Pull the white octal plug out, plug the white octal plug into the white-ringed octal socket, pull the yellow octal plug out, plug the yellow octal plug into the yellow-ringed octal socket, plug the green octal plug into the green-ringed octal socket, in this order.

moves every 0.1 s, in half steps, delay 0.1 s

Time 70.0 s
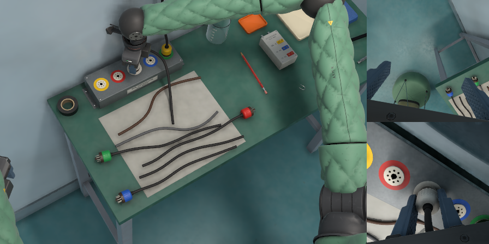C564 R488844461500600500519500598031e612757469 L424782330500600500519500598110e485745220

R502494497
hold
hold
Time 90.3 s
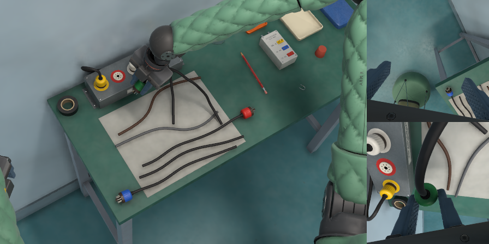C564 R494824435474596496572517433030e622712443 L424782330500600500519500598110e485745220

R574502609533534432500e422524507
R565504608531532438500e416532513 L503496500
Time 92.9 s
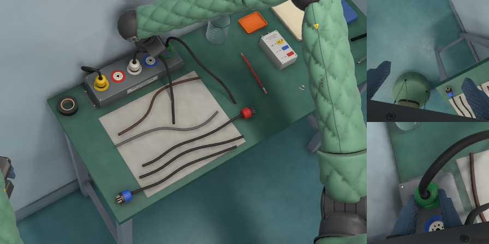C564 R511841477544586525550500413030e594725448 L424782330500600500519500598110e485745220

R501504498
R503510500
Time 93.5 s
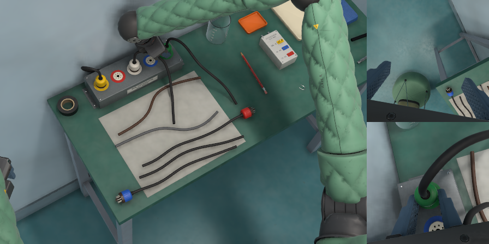C564 R511842477543586526550501413031e594725448 L424781330500600500519500598110e485745220

hold
hold
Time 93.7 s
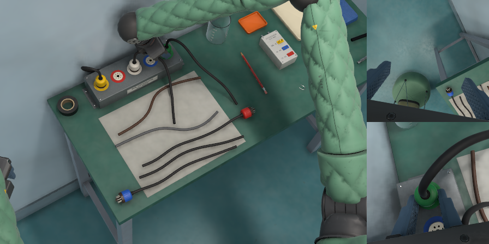C564 R511843477544586526550500413031e593726448 L424782330500600500519500598110e485745220

hold
R504516501
R503514500
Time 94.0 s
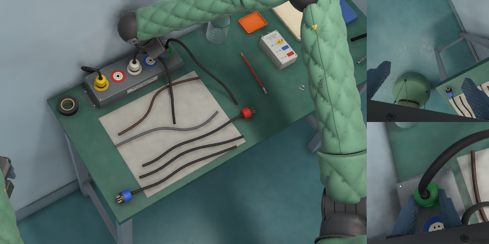C564 R511843477544586525550500413031e593726448 L424782330500600500519500598110e485746221

R503506500499500502500
R501496498500500500500
R501494498
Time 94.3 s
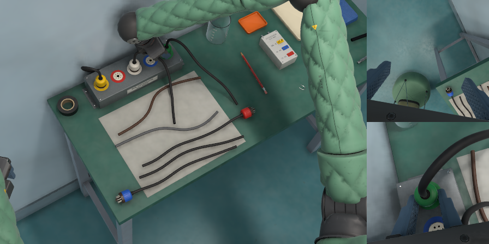C564 R511843477544586525550500413031e593726448 L424782330500600500519500598110e485746221

R501492498
hold
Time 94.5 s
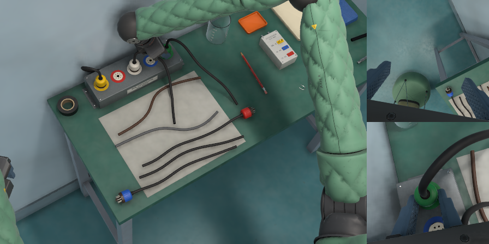C564 R511843477544586525550500413031e594726448 L424782331500600500519500598110e485746221

hold
hold
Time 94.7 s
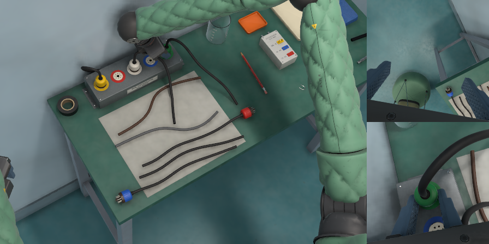C564 R511843477544586525550500413031e594726448 L424782330500600500519500598110e485745220

hold
R500492497502500501524
hold
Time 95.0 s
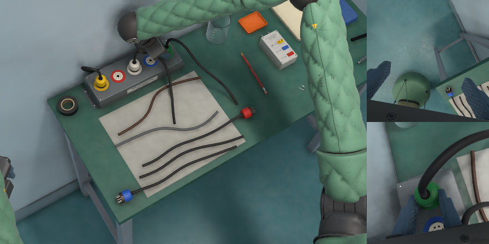C564 R511843477544586525550500413031e594726448 L424782330500600500519500598110e485745220

hold
hold
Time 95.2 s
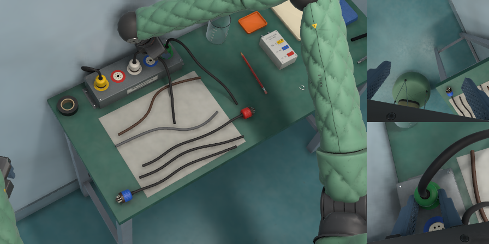C564 R511843477544586525550500413041e594726448 L424782330500600500519500598110e485745220

hold
R501490496
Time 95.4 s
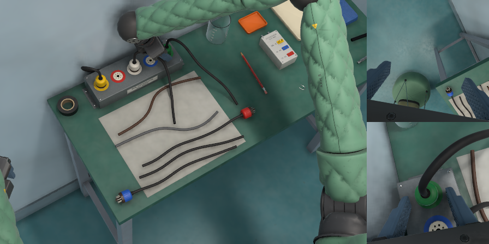C564 R511843477544586525550500413055e594725448 L424782330500600500519500598110e485745220

R495480494
R487462488
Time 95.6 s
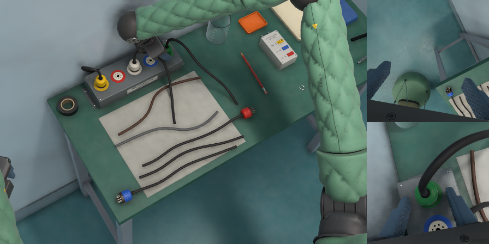C564 R511842477544586525550500413055e594725448 L424782330500600500519500598110e485745220

R481446481e484506498
R477426471e495508504
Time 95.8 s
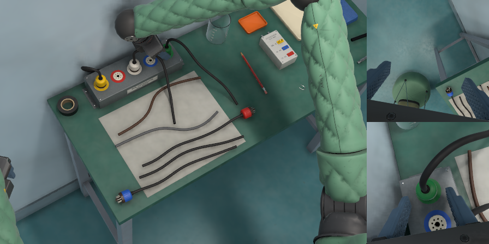C564 R509838476544586525550500413055e594724447 L424782330500600500519500598110e485745220

R477412463e492496494
R483400455
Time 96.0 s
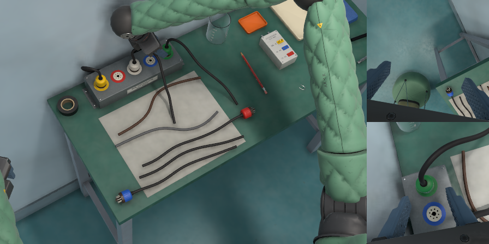C564 R506830472544586525550500413055e596724448 L424782330500600500519500598110e485745220

R491400451
R500406450
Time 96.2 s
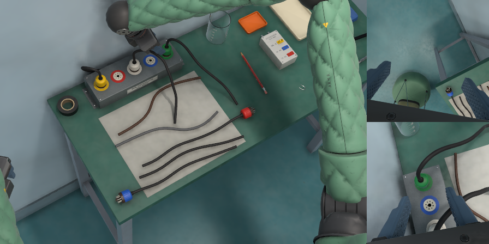C564 R505820468543586526550501413055e597720445 L424782330500600500519500598110e485745220

R504420454
R505444466
